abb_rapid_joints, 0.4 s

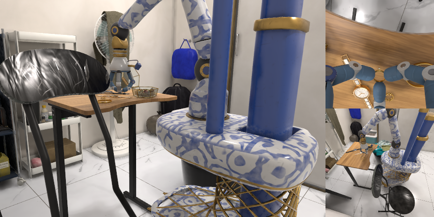R joints -20 12 0 118 -1 49 -56, 421 122 723, 2 -1 -100, 25 97 0, 15, tips 0 -16 132, 13 8 132, -14 7 131. Torso joints 273. Base. Camera -406 757 875, 66 -72 -21, -74 -68 2
MoveAbsJ [-19.6,12.3,-0.5,117.8,-0.9,49.2,-55.6], vmax, fine, tool0;
g_MoveTo 15.0;
Set_thumb [0.0,-16.1,131.8];
Set_index [12.9,7.7,131.5];
Set_middle [-13.5,7.4,131.3];
Set_torso [272.8];
Set_base [0.0,0.0,0.0];

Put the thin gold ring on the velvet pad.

MoveAbsJ [-16.4,2.4,-4.1,121.7,-6.6,47.6,-55.4], vmax, fine, tool0;
g_MoveTo 0.2;
Set_thumb [0.0,-11.6,129.3];
Set_index [7.4,3.7,128.1];
Set_middle [-7.4,4.4,128.4];
Set_base [0.1,0.0,0.0];
